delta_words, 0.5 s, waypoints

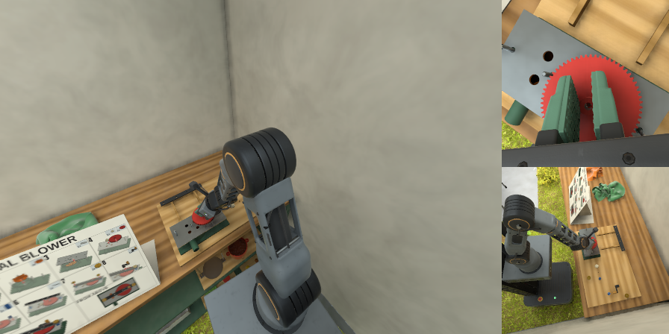R -209 610 395, -64 75 14, 23 2 97, 15. Base. Camera 737, 0 67 74, 100 0 0

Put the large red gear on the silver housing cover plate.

R down 20 near 1 close 15
